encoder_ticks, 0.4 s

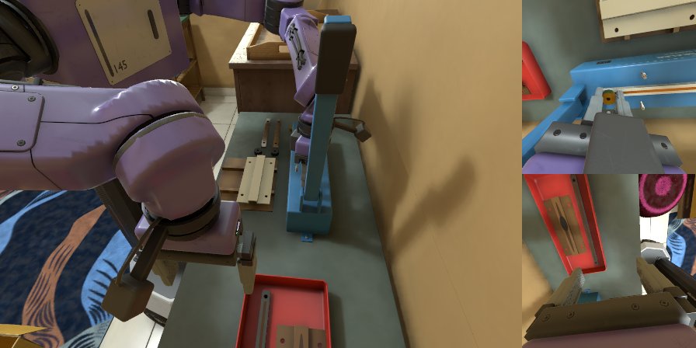R joints 126 64 48 107 -51 -92 -43, 482 -328 196, 0 0 -100, -96 -29 0, 94. L joints 81 14 85 77 -69 -91 -91, 533 -14 101, 2 -8 -100, 3 100 -8, 24. Torso joints 772. Base. Camera 624 -451 524, -32 67 -67, 91 40 -4
3476,2777,2590,3268,1465,1006,1553,94,2975,2204,3017,2919,1269,1009,1013,24,772,0,0,2048

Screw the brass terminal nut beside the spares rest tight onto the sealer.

3476,2777,2590,3268,1464,1007,1553,94,2929,2210,3077,2922,1234,969,460,19,772,0,0,2048
